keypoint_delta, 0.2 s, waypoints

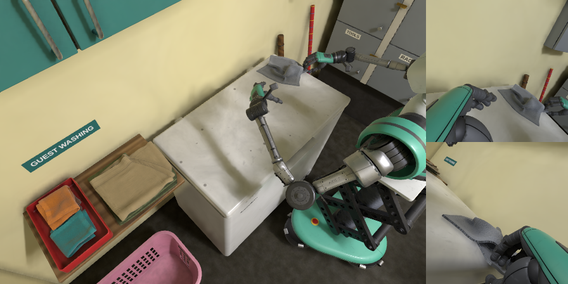R 488 1054 1193, -63 77 1, -77 -63 2, 21, tips 15 31 123, 21 67 125, 4 67 125, -13 64 122, -28 66 110. L 217 859 834, 69 56 45, 52 5 -85, 96, tips 15 12 123, 21 -106 124, 4 -106 125, -12 -106 122, -28 -104 102. Base. Camera 1906, -3 83 56, 100 4 0

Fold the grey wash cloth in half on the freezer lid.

R501502501492494499500499499t499499501i500498500m500498499r500499500l500499500 L499500500t501499500i500500500m500500500r500500500l500500500 B500500500
